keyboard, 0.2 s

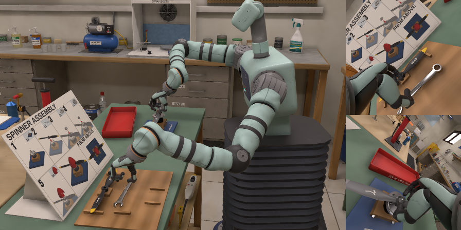R -72 598 1566, 0 100 -1, -87 0 49, 12, tips 15 22 90, 14 57 92, 6 36 62. L -167 637 1033, -1 100 0, 98 1 -19, 14, tips 14 -20 91, 14 -58 91, 5 -37 62. Base. Camera 683, 0 36 93, 100 1 0

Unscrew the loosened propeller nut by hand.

R> r1 e1
